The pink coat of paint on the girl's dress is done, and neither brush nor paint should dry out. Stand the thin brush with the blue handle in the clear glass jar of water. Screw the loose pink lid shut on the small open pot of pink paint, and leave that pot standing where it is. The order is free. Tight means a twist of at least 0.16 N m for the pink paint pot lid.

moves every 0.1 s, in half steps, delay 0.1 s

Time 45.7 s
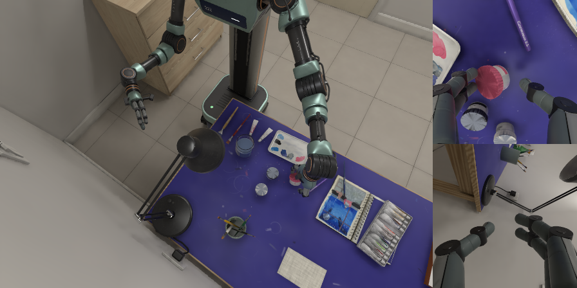C567 R415702362535512407535406501029t500477645i512522647m488522646e438706482 L573725303500600501509501400065t500530646i512449650m488447649e582675381

L501450506i500522497m500524498
R499498508 L499478506i500521498m500523498
Li500511498
Lm500505499
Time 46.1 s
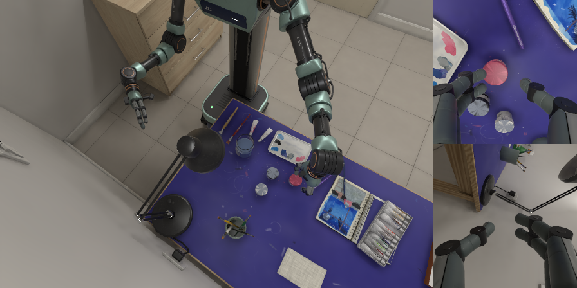C567 R415701363535512407535406501029t500477645i512522647m488522646e438706483 L574717303500600500509500400046t500530646i512467647m488467647e583673381

hold
Li500501500
R499498504 Lt500502501i500498501m500498501
Lt500513503i500488503m500488503
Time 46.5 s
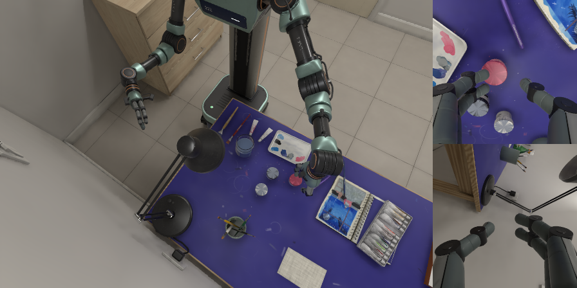C567 R415701363535512407535406501029t500477645i512522647m488522646e438706483 L574718303500600500509500400044t500531646i512470647m488469647e583673381

Lt500526504i500477503m500477503
Lt500537500i500464500m500464500
Lt500533496i500468497m500468497
hold
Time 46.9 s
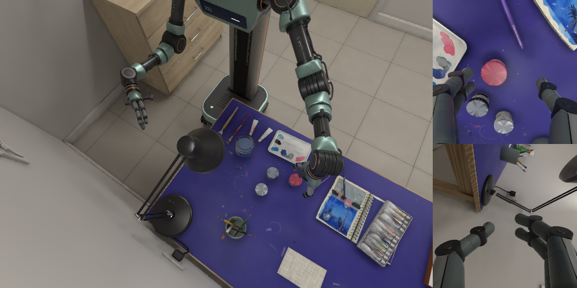C567 R415701363535512407535406501029t500477645i512522647m488522646e438706483 L574718302500600500509500400106t500563649i512440650m488440650e583673381

hold
Li500497499
Lt500499500
L499498504500484500500t500491500i500508500m500508500
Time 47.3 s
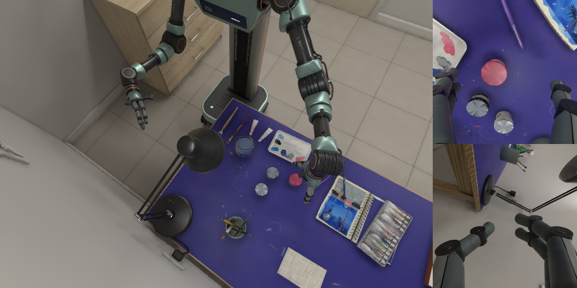C567 R415701363535512407535406501029t500477645i512522647m488522646e438706483 L574718302500600500509500400126t500576645i512427647m488427647e583673381

L499498504500456500500t500487500i500512500m500512500
L499498504500436500500t500489500i500511500m500511500
L500498502500428500500t500491499i500511499m500510499
L509498506500440500500t500493500i500511500m500511500
